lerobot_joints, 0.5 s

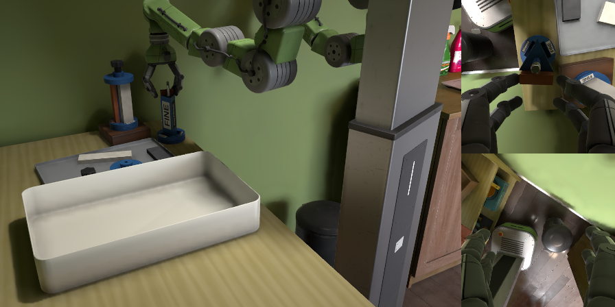R joints 13 -31 95 55 75 -156 135, 457 -250 146, 7 11 -99, 23 -97 -9, 126, tips 18 -74 147, 18 74 147, -18 74 147, -18 -74 147. L joints -6 17 71 22 118 149 9, 581 152 148, -7 2 -100, 44 90 -1, 48, tips 18 32 147, 18 -32 147, -18 -31 146, -18 31 147. Torso joints 681. Base. Camera -529 1033 580, 62 -66 -42, -73 -68 0
{"right_j1.pos": 12.7, "right_j2.pos": -30.7, "right_j3.pos": 94.6, "right_j4.pos": 55.0, "right_j5.pos": 75.3, "right_j6.pos": -156.4, "right_j7.pos": 135.3, "right_grip.pos": 100, "right_thumb_x.pos": 18.4, "right_thumb_y.pos": -73.8, "right_thumb_z.pos": 146.7, "right_index_x.pos": 18.4, "right_index_y.pos": 73.6, "right_index_z.pos": 146.7, "right_middle_x.pos": -18.4, "right_middle_y.pos": 73.6, "right_middle_z.pos": 146.7, "right_ring_x.pos": -18.4, "right_ring_y.pos": -73.6, "right_ring_z.pos": 146.7, "left_j1.pos": -5.7, "left_j2.pos": 16.6, "left_j3.pos": 70.8, "left_j4.pos": 21.7, "left_j5.pos": 118.3, "left_j6.pos": 148.7, "left_j7.pos": 8.7, "left_grip.pos": 38, "left_thumb_x.pos": 17.9, "left_thumb_y.pos": 32.1, "left_thumb_z.pos": 146.8, "left_index_x.pos": 18.4, "left_index_y.pos": -32.3, "left_index_z.pos": 146.7, "left_middle_x.pos": -18.4, "left_middle_y.pos": -30.6, "left_middle_z.pos": 146.4, "left_ring_x.pos": -18.4, "left_ring_y.pos": 30.7, "left_ring_z.pos": 146.7, "t1.pos": 680.9, "forward.pos": 0.0, "left.pos": 0.0, "turn_left.pos": 0.0}

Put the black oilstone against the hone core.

{"right_j1.pos": 12.8, "right_j2.pos": -30.6, "right_j3.pos": 93.5, "right_j4.pos": 55.8, "right_j5.pos": 75.2, "right_j6.pos": -156.2, "right_j7.pos": 135.1, "right_grip.pos": 100, "right_thumb_x.pos": 18.4, "right_thumb_y.pos": -73.8, "right_thumb_z.pos": 146.7, "right_index_x.pos": 18.4, "right_index_y.pos": 73.6, "right_index_z.pos": 146.7, "right_middle_x.pos": -18.4, "right_middle_y.pos": 73.6, "right_middle_z.pos": 146.7, "right_ring_x.pos": -18.4, "right_ring_y.pos": -73.6, "right_ring_z.pos": 146.7, "left_j1.pos": -5.7, "left_j2.pos": 16.1, "left_j3.pos": 70.7, "left_j4.pos": 21.8, "left_j5.pos": 119.1, "left_j6.pos": 147.7, "left_j7.pos": 9.5, "left_grip.pos": 38, "left_thumb_x.pos": 17.9, "left_thumb_y.pos": 32.0, "left_thumb_z.pos": 146.8, "left_index_x.pos": 18.4, "left_index_y.pos": -32.1, "left_index_z.pos": 146.7, "left_middle_x.pos": -18.4, "left_middle_y.pos": -31.3, "left_middle_z.pos": 146.4, "left_ring_x.pos": -18.4, "left_ring_y.pos": 30.7, "left_ring_z.pos": 146.9, "t1.pos": 705.1, "forward.pos": -0.2, "left.pos": 0.0, "turn_left.pos": 0.0}
